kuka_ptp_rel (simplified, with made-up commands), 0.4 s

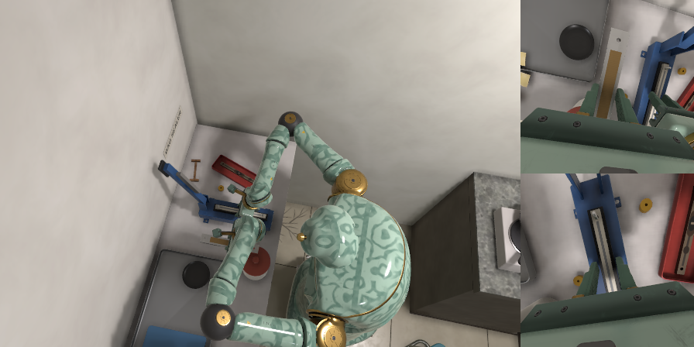R joints 109 44 -100 131 -147 98 58, 494 -152 69, 36 1 -93, 5 -100 1, 32. L joints 130 13 -102 115 -122 96 77, 482 6 156, 35 2 -94, 6 -100 0, 31. Torso joints 160. Base. Camera 313 366 1494, 9 -44 -90, -97 -25 2

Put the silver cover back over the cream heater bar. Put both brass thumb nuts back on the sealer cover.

R: PTP_REL {A1 1.47, A2 0.15, A3 1.05, A4 0.22, A5 1.73, A6 1.02, A7 -0.94}
R: GRIP(31.8)
L: PTP_REL {A1 0.01, A2 0.01, A3 0.01, A4 0.05, A5 -0.01, A6 0.01, A7 0.03}
L: GRIP(0.5)
